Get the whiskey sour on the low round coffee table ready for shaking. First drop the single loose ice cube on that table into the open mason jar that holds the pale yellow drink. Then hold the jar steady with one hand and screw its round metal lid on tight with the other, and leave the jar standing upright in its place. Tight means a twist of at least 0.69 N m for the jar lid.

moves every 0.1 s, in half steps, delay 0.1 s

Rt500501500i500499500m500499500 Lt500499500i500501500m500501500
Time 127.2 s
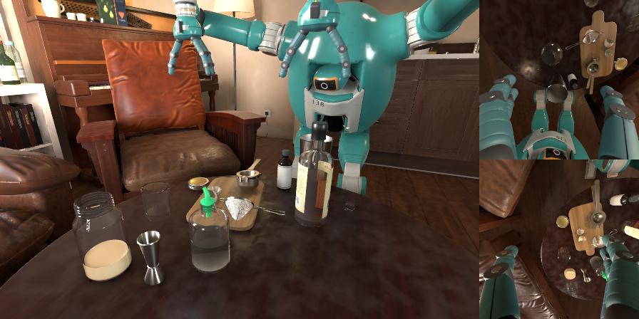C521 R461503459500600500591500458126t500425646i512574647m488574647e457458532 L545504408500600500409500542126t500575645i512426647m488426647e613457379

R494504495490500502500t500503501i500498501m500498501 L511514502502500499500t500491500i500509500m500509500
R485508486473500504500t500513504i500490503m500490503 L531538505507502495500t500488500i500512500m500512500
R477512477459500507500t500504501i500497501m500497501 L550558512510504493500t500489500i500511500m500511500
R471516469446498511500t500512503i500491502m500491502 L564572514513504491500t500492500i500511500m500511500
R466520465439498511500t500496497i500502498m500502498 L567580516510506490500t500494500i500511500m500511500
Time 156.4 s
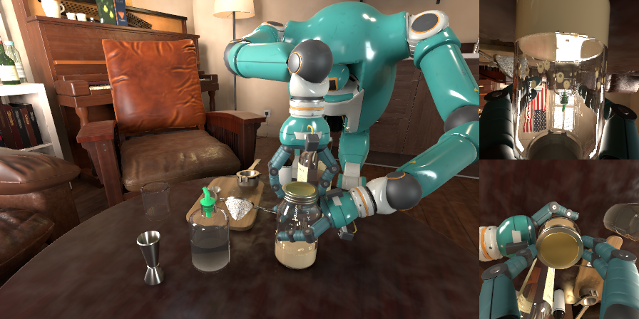C521 R531558361500600499401500511063t500459645i512539646m488540647e501496430 L523578360407536507492500400063t500539644i512463647m488455647e637535396

R500504500500588497500
R500504500499588498500 Lt500471493i500532490m500510500
R500506500500588500500
R500506500500588500500
R498504501499588498500
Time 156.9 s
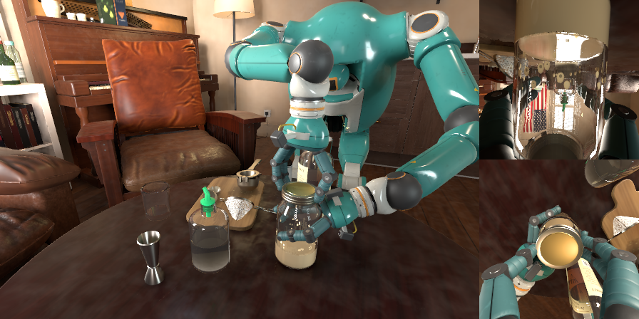C521 R531558361499600500439500579063t500459645i512539646m488540647e502497430 L523578361407536507492500400062t500539644i512463647m488457646e637535396

R498504501499588498500 Lm500507501
R500506500500588497500
R500506500502588499500
R500504500500588500500
R500504500500588500500
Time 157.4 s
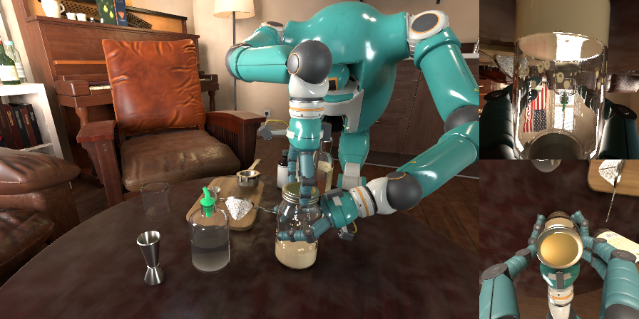C521 R531558361500600500514500599063t500459645i512539646m488540647e503498430 L523578361407536507492500400062t500539644i512463647m488457646e637535396

R500504500500588500500
R500504500500588500500
R500504500500588500500
R500504500500586500500
R500504500500572500500
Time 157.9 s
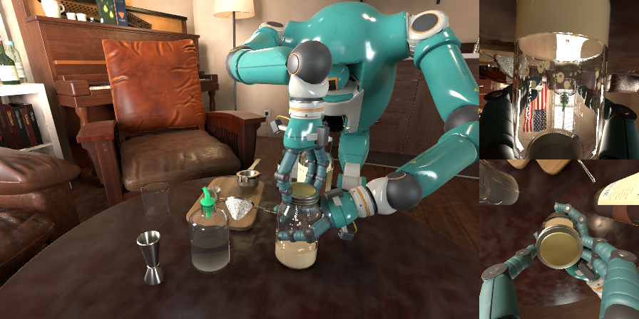C521 R531558361500600500581500559063t500459645i512539646m488540647e503500431 L523578361407536508492500400062t500539644i512463647m488457646e637535396

R500504500500552500500e504512502
R500504500500528500500
R499504498500512500500
hold
hold
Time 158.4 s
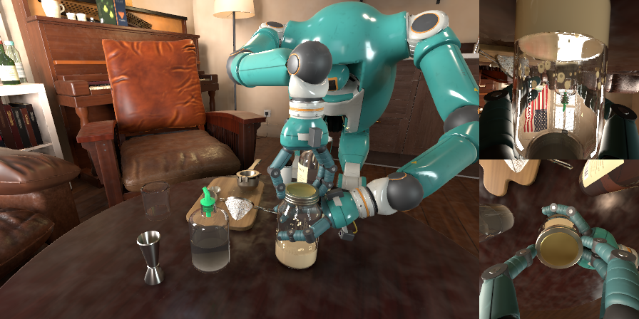C521 R531558361500600499597500525063t500459645i512539646m488540647e503502431 L523578361407536509491500400062t500539644i512463646m488457646e637535396

R499504498500520500500
R497504500501532502500
R497504500501526502500
R497504500500514500500
hold
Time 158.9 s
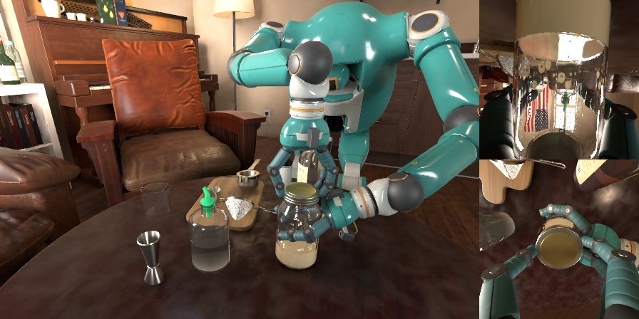C521 R531558361500600500599500513063t500459645i512539646m488540647e503502431 L523578361407536510490501401062t500539644i512463646m488457646e636535396

hold
Rt500517497i500485498m500485498 Lt500485498i500517497m500504501
Rt500499500i500499500m500499500 Lt500501500i500500501m500501500
Rt500499500i500501500m500501500 Lt500501500i500499500m500499500
Rt500498500i500503500m500502500 Lt500501500i500498500m500497500
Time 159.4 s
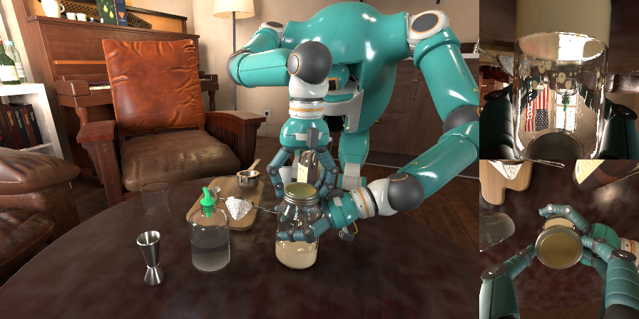C521 R531558361500600499599500512065t500458645i512540646m488541647e503502431 L523578361407535510490501401065t500541645i512462647m488457647e636535396

Rt500497500i500503500m500503500 Lt500501500i500497500m500496500
Rt500493500i500508500m500507500 Lt500506500i500490499m500493500
Rt500485500i500517500m500515500 Lt500516500i500482499m500484500
Rt500481500i500522500m500521500 Lt500523500i500478500m500476499
Rt500484501i500518500m500518500 Lt500516500m500478498
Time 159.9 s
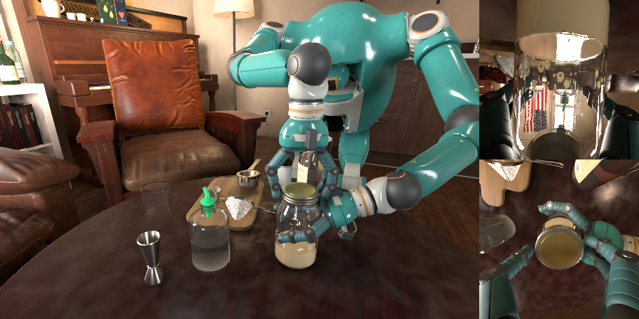C521 R530559361500600499600500510084t500449645i512550647m488550647e503502431 L523578361407536507492500400085t500550645i512452647m488446647e637535395

Rt500489500 Lm500485497
Rt500493500m500507499 Lt500501500m500493498
Rm500507499 Lt500499500m500499500
Rt500499500m500508498 Lm500507502
Rt500501500m500509498 Lm500509503
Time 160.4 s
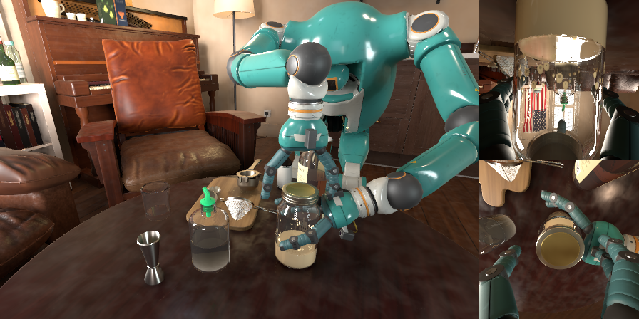C521 R530559361500600499600500509119t500430646i512568647m488563648e503502431 L523578360407536507493500400119t500565645i512436647m488423644e637536396

Rm500509497 Lm500508502
Rm500509497 Lm500505501
Rm500510497
Rm500510497 Lm500502500
Rm500510496
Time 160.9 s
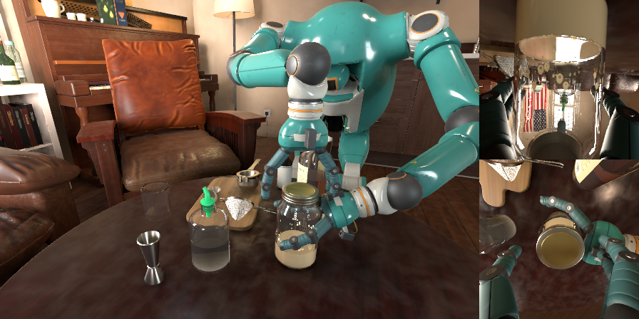C521 R530559361500600499600500509119t500431646i512568647m488566648e503502431 L523578360407536507493500400113t500565645i512436647m488433647e638536396

hold
hold
hold
Rm500501500
Rm500499500 Lm500499500
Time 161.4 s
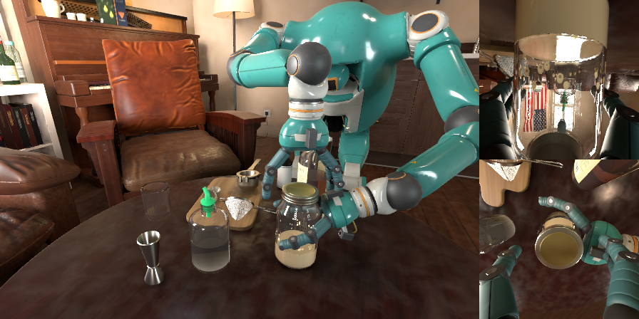C521 R530559361500600499600500509123t500431646i512568647m488574644e503502431 L523578361407536507492500400113t500565645i512436647m488434647e637536396

R500490500m500498501
R498470501m500497501
R486458505489492495500m500496502
R468460510473480489500m500496502
R453478520463472485500m500496501
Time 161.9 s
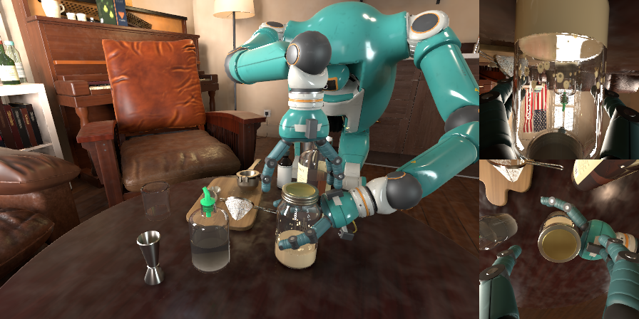C521 R530553361502600497599499512122t500431646i512568647m488572645e500501432 L523578361407536507492500400113t500565645i512436647m488433647e637535396

R454498525456468482500
R465518527451468478500
R481534528448470478500
R491544528448474478500
R495548528449476479500
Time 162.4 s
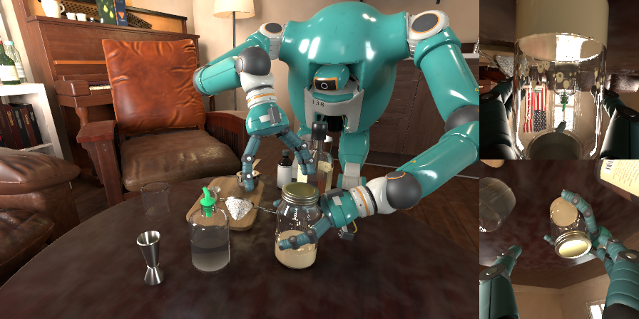C521 R520554366524588460591493541120t500431646i512568647m488568646e474513457 L523578361407536507492500400113t500565645i512436647m488433646e637535395

R501540526454480483500 L510496498
R510528525465484488500 L529490497
R513516518475490493500 L553480495
R507508507 L571472494m500503500
R503502500497498500500 L585462492
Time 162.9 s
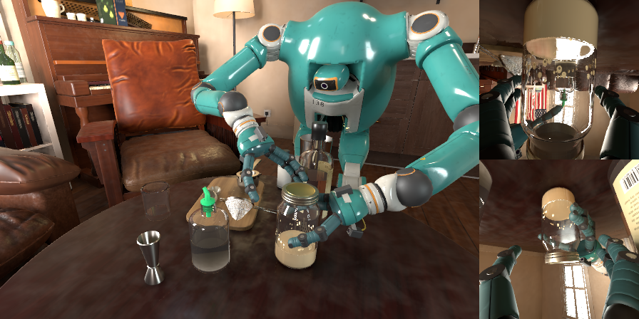C521 R522563372544565438582500557120t500431646i512568647m488568646e469526479 L529576360407536507492500400113t500565645i512436647m488433647e644534395

L592454492
L592448492m500501500
L585446492
L570450492
L553460495
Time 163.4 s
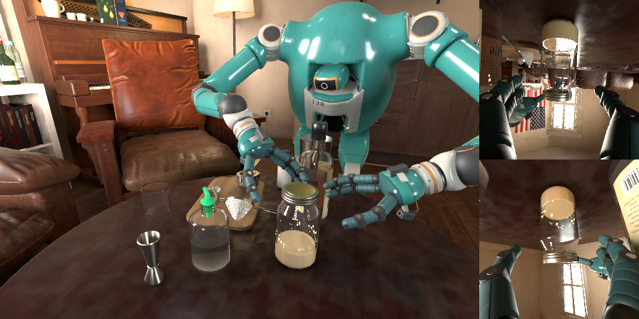C521 R522563372544564437582500558120t500431646i512568647m488568646e469527479 L552563358407537507493500400112t500565645i512436647m488436647e668525394

L532474497
hold
L502498499
hold
hold
